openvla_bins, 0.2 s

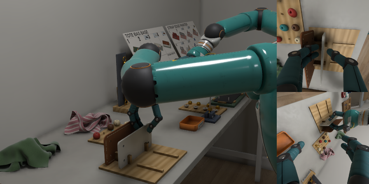R 153 -34 1186, -55 79 -25, -58 -58 -57, 100, tips 0 -59 145, 12 58 147, -12 58 147. L 19 111 1071, -5 95 32, 85 20 -48, 20, tips 0 19 145, 12 -18 146, -12 -18 146. Base. Camera 484, -3 -96 -27

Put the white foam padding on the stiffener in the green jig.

128 128 128 128 128 128 202 128 128 128 128 128 128 128 128 128 128 131 129 128 128 128 40 128 128 128 128 128 128 128 128 128 128 128 128
